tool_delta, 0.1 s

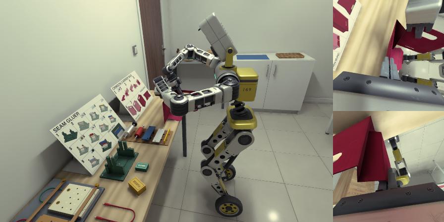R 77 556 1267, 47 86 -19, 38 0 93, 1. L -40 536 1169, 14 80 59, 97 0 -24, 1. Base. Camera 707, -3 48 88, 100 7 0

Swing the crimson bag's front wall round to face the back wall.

R504484498515500526499 L502500501500500500499 B500500500
